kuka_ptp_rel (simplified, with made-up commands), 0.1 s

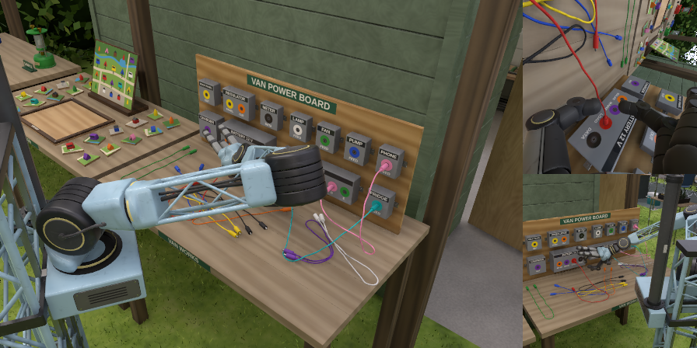R joints 26 74 68 121 -50 5 -49, 529 472 133, -6 86 -51, -22 48 85, 26, tips 0 -26 158, 30 124 157, 0 24 160, -30 124 157. Torso joints 533. Base. Camera 178 -888 985, 29 79 -54, 94 -34 1

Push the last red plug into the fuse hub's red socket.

PTP_REL {A1 -1.53, A2 -2.92, A3 -1.53, A4 0.58, A5 0.62, A6 -1.06, A7 1.17}
GRIP(26.5)
